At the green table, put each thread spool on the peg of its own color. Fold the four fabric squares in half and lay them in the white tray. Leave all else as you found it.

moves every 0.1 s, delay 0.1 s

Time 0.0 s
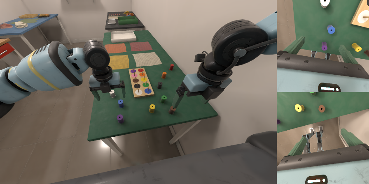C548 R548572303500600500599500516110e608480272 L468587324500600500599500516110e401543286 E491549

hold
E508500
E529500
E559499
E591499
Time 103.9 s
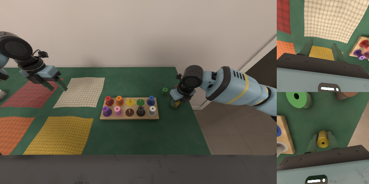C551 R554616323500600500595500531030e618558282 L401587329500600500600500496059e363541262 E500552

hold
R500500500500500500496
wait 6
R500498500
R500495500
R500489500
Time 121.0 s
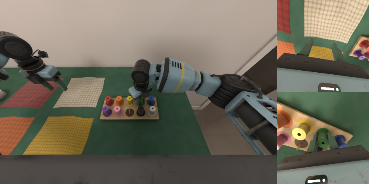C551 R503611326500600500581500559030e576558303 L401587329500600500600500496059e363541262 E500552

hold
hold
hold
R500498500
R500495500
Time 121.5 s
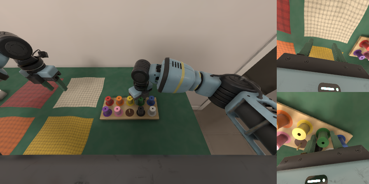C551 R503611326500600500581500559045e576558303 L401587329500600500600500496059e363541262 E500552

R500489500
R500483500
R501477501
R502472501
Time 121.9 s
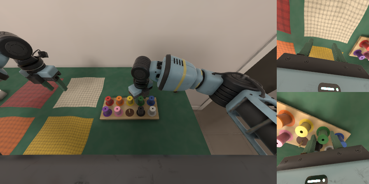C551 R503607326500600500581500559045e576556303 L401587329500600500600500496059e363541262 E500552

R507473503500501500503
R517478507500503500500
R528486511500505500505e522489497
R536494515500506500500
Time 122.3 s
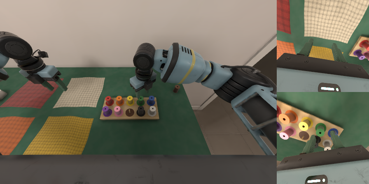C551 R507596328500600500582500557048e579551304 L401587329500600500600500496059e363541262 E500552

R539499516500506500500
R540501517499506500500
R540501517500506500505
R540500517500506500500
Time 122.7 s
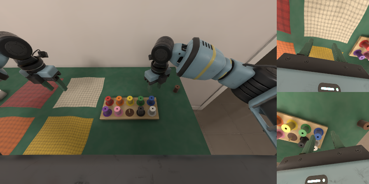C551 R522594334500600500586500550050e591549300 L401587329500600500600500496059e363541262 E500552

R540500517500506500500
R540501517500506499500e521495490
R540501517500506499505
R540500516500506500500
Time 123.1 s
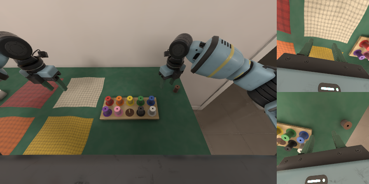C551 R542594342500600500591500541055e602548296 L401587329500600500600500496059e363541262 E500552

R536504515500506500500
R530509513500506500500
R523515509500504500500
R515521506
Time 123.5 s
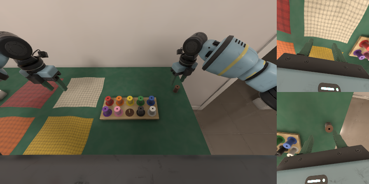C551 R557596349500600500595501532060e608549292 L400587329500600500600500496059e363541262 E500552

R508525504501501499503
R503527501
R500525500
R499523500e499507499
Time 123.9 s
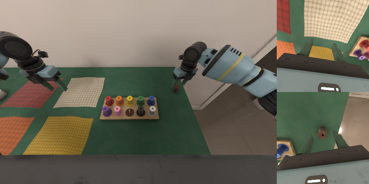C551 R562607351500600500595500530063e609553290 L401587329500600500600500496059e363541262 E500552

R500519500
R500512500
R500507500
hold
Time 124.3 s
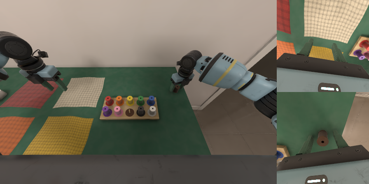C551 R562615350500600500595500530063e609556290 L401587329500600500600500496059e363541262 E500552

hold
hold
R500500500500500500496
hold
R500500500500500500496
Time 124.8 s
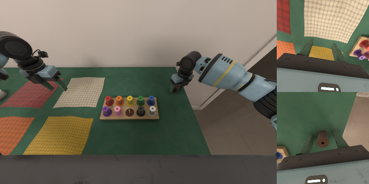C551 R562615351500600500595500531059e609556290 L401587329500600500600500496059e363541262 E500552

hold
R500500500500500500496
hold
R500500500500500500496
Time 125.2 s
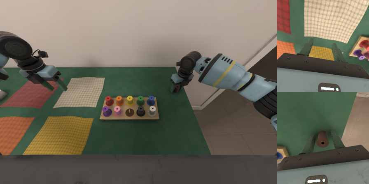C551 R562615351500600500595500531051e609556290 L401587329500600500600500496059e363541262 E500552

hold
R500500500500500500496
hold
R500500500500500500496
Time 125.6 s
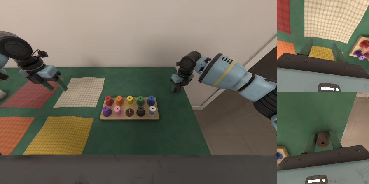C551 R562615351500600500595500531043e609556290 L401587329500600500600500496059e363541262 E500552

hold
R500500500500500500496
hold
R500500500500500500496
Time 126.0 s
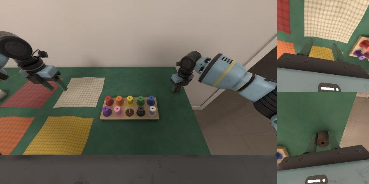C551 R562615351500600500595500531035e609556290 L401587329500600500600500496059e363541262 E500552

hold
R500500500500500500496
hold
R500500500500500500496
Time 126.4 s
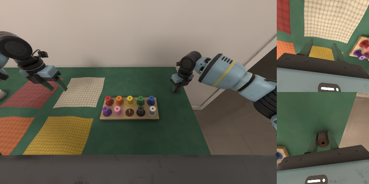C551 R562615351500600500595500531031e609556290 L401587329500600500600500496059e363541262 E500552

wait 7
R500498500
R500495500
R500489500
R500484500
R500478500
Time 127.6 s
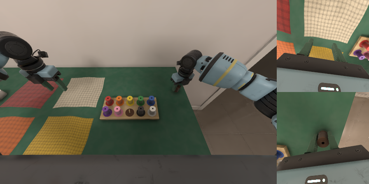C551 R562613351500600500595500531030e609555290 L401587329500600500600500496059e363541262 E500552

R500472500
R496468498
R490467494499499500500e499484503
R480475489499498500500e496488504
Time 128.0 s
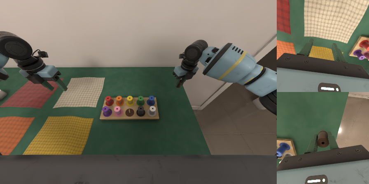C551 R561601350500600501595500531030e609551291 L401587329500600500600500496059e363541262 E500552

R470487484500496500500e492495506
R464495481500495500500
R463499480499495500500
R463501480499495501500
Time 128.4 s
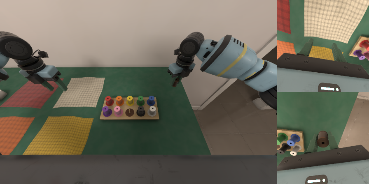C551 R549594344500600500593499536030e606548293 L401587329500600500600500496059e363541262 E500552

R463502479500495501500
R462502479500496500500
R462501480500496500500e479500510
R462501480500495500500
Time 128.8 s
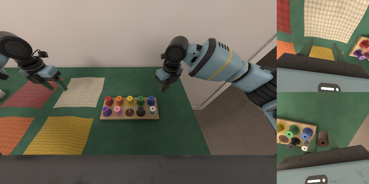C551 R535594336500600500591500542030e598550297 L401587329500600500600500496059e363541262 E500552

R463501480500495500500
R463502479500495500500
R463501480500496501500
R463501480500496501500
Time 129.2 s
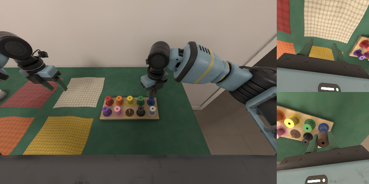C551 R516595326500600500587500549030e587550301 L401587329500600500600500496059e363541262 E500552

R464501480500495500500
R466501481500495500500e469497506
R468501482500496500500
R473501485500497500500
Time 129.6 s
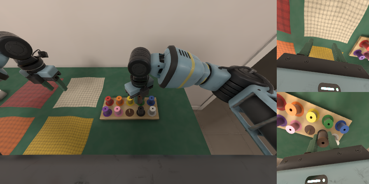C551 R502595318500600500584500554030e574551304 L401587329500600500600500496059e363541262 E500552

R479501489499498500500
R485501492500498501500
R490501494
R494500496500499500500
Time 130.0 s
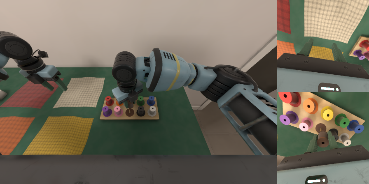C551 R490596312500600500582500558030e566551305 L401587329500600500600500496059e363541262 E500552

hold
hold
hold
R500502500
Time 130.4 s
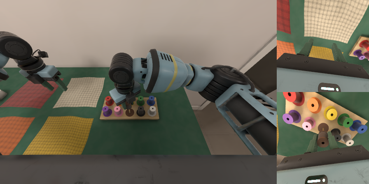C551 R488596311500600500581500559030e564551305 L401587329500600500600500496059e363541262 E500552

R500505500
R501508500
R501509500
R500509500
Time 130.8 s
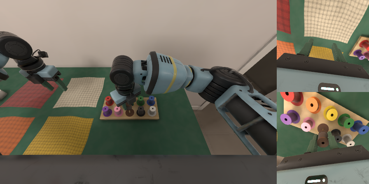C551 R489598311500600500581500559030e564552305 L401587329500600500600500496059e363541262 E500552

R500508500
R500507500
R501506500
R501506500
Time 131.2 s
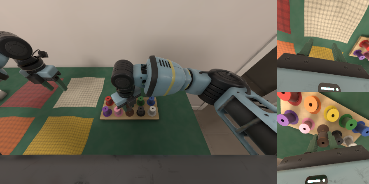C551 R488602311500600500581500559030e564554305 L401587329500600500600500496059e363541262 E500552

R500507500
R500507500
R500506500
R500508500
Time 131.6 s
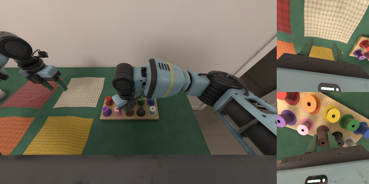C551 R489605311500600500581500559030e565556304 L401587329500600500600500496059e363541262 E500552

R500510500
R500510500
R500510500
R500509500
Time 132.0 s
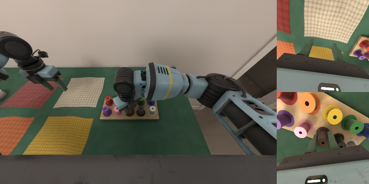C551 R489609310500600500581500559030e565558304 L401587329500600500600500496059e363541262 E500552

R500506500
hold
hold
hold
R500500500500500500515
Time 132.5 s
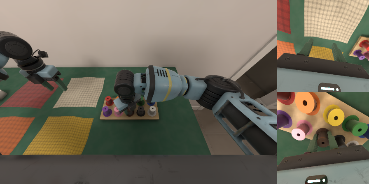C551 R489611310500600500581500559030e565560303 L401587329500600500600500496059e363541262 E500552

hold
hold
hold
R500498500
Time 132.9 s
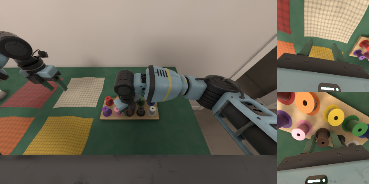C551 R489611310500600500581500559045e565560303 L401587329500600500600500496059e363541262 E500552

R500495500
R499489500
R500484500
R501478500e500485503
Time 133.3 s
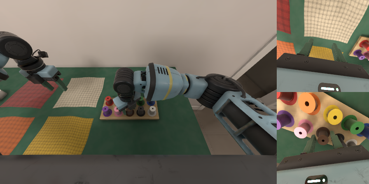C551 R488608311500600500581500559045e565559304 L401587329500600500600500496059e363541262 E500552

R501473500
R506472499500498500500
R516477496500495500500
R527483494500493500500
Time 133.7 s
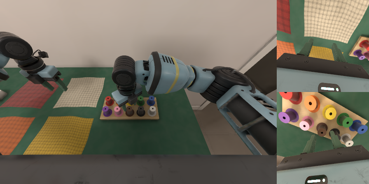C551 R490598310500600500580500560045e566552305 L401587329500600500600500496059e363541262 E500552

R536490493500490499500
R540495492500488500503
R541497492499488500500
R542498492499488499500
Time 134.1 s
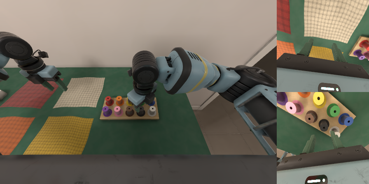C551 R507592307499600501569500572048e580551303 L401587329500600500600500496059e363541262 E500552

R542497492500488499500e541495487
R542497491500488500500
R542497491500488500500
R539497492500489499500
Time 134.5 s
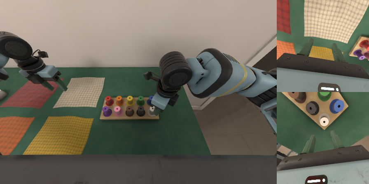C551 R523591303500600501556500583048e599549297 L401587329500600500600500496059e363541262 E500552

R534498494500491499500
R529498495499492500500
R524498495499493500500
R518499496500495499500
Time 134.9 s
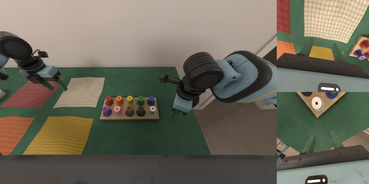C551 R540590300499600500542500591048e613549288 L401587329500600500600500496059e363541262 E500552

R512499498500497499500
R507500499500498500500
hold
hold
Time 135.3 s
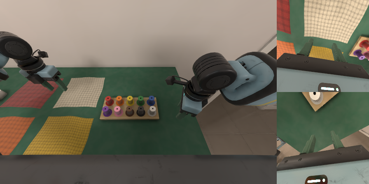C551 R545590299500600500538500593048e619548284 L401587329500600500600500496059e363541262 E500552

hold
B499501500
B499503500
B499506500
B498510500
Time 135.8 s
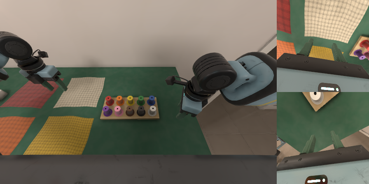C551 R545590299500600500538500593048e619548284 L400587329500600500600500496059e363541262 E500552

B497514500
B497517500
B496520500
B495523500
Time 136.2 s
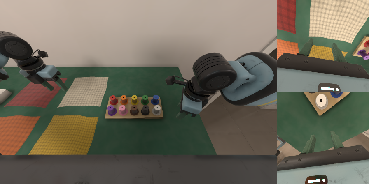C551 R545590299500600500538500593048e619548284 L400587329500600500600500496059e363541262 E500552

B495525500
B495527500
B494530500
B493532500
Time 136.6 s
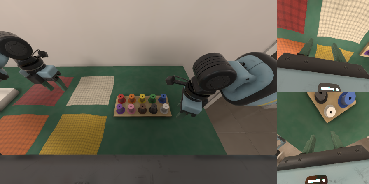C551 R545590299500600500538500593048e619548284 L401587329500600500600500496059e363541262 E500552

B493534500
B493536501
B493537501
B492537500
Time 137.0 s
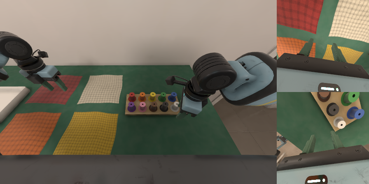C551 R545590299500600500538500593048e621548284 L401587329500600500600500496059e365541262 E500552

B492538500
B492538500
B493538500
B493538500
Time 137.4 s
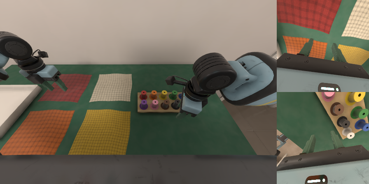C551 R545590299500600500538500593048e619548284 L401587329500600500600500496059e363541262 E500552

B492537500
B492536500
B493534500
B494533500
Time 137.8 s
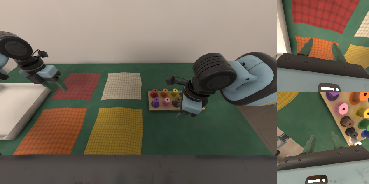C551 R545590299500600500538500593048e621548285 L401587329500600500600500496059e365541263 E500552

B494532500
B494529500
B494526500
B495524500
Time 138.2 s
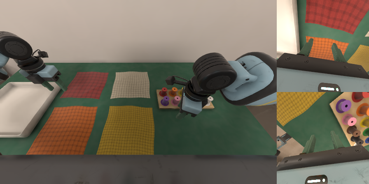C551 R545590299500600500538500593048e620548284 L401587329500600500600500496059e365541262 E500552

B496522500
B497519500
B497515500
B497512500
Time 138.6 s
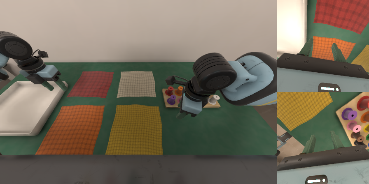C551 R545590299500600500538500593048e620548284 L401587329500600500600500496059e364541262 E500552

B498509500
B499505500
hold
hold
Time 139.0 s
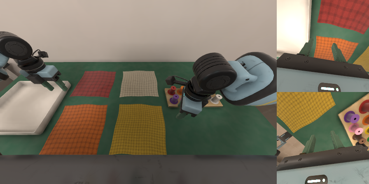C551 R545590299500600500538500593048e619548284 L401587329500600500600500496059e364541262 E500552

hold
hold
hold
L502501499500501500500
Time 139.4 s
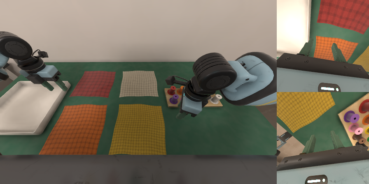C551 R545590299500600500538500593048e619548284 L401587329500600500600500496059e363541262 E500552

L505501498500503500500
L509501496500505500500
L513502495500507500500
L517503493500510500500
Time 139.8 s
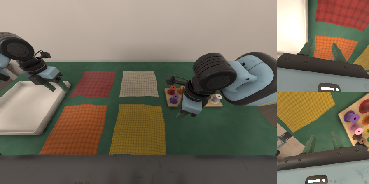C551 R545590299500600500538500593048e619548284 L403588328500600501600500491059e363542262 E500552

L520504491500512500500
L523505489500514500500
L526505488500516500500
L527505488500516500500
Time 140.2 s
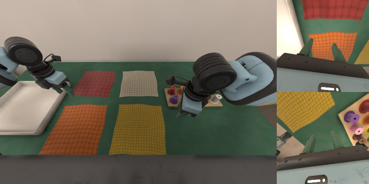C551 R545590299500600500538500593048e619548284 L413589324500600501596500471059e364543263 E500552

L527505488499516500497
L527505488499516500500
L528505488500516499500e507501510
L528505488500516499500e508501511
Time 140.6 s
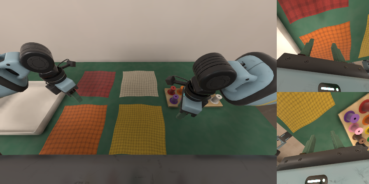C551 R545590299500600500538500593048e619548284 L423591319500600500587501451056e366544267 E500552

L528505489500517500500e509502513
L527506489500516500500e509503513
L527505488500516500500
L527504488500516500500
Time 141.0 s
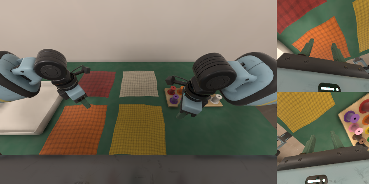C551 R545590299500600500538500593048e619548284 L437594313500600501570501429056e370545273 E500552

L527505488499516500497
L528505488499516500500
L528505488500516499500
R497502499500499500500 L527505488500516499500
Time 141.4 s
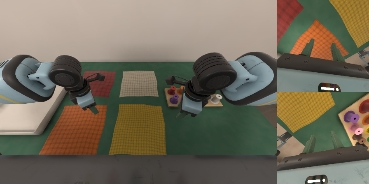C551 R545590299500600500538500593048e619548284 L450596307500600500550500413053e376547280 E500552

R494504497500497500500 L527505487500516500500
R490507496500494500500 L527506488500516500500
R485509495500492500500 L528506488500516500497e521502517
R480512492500490500500 L528505488500516500500
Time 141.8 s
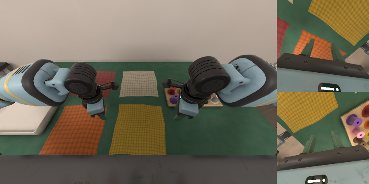C551 R541592298500600500532500595048e617549286 L461599302500600500527500404053e384550287 E500552

R477515491500488500500 L526505489500516500500
R476517490500487500500 L523506490500516499500
R477519491500487500500 L520508491500514499500
R481520493500490500500 L516512493500510500500
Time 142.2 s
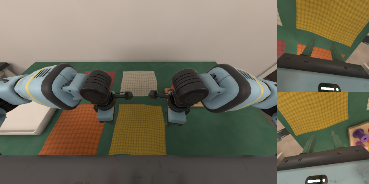C551 R532598294500600500516500599048e608554291 L471601298500600500505500400050e394551293 E500552

R487521495500494500500 L513516495500506500500
R493523497 L508520496500503500500
R497525498500499500500 L504523498
R499522500 L501521500
